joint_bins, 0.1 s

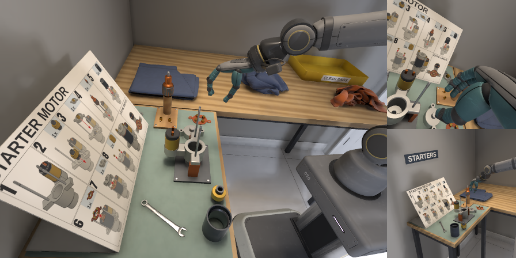R joints 84 -1 59 108 4 28 13, 499 -171 224, 21 11 -97, 80 -60 10, 31, tips 13 18 105, 20 61 105, 5 61 105. Torso joints 522. Base. Camera 670 267 516, -19 -71 -68, -98 15 12

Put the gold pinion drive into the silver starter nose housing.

98 149 121 107 87 153 150 98 128 128 128 128 128 128 128 128 128 128 128 128 128
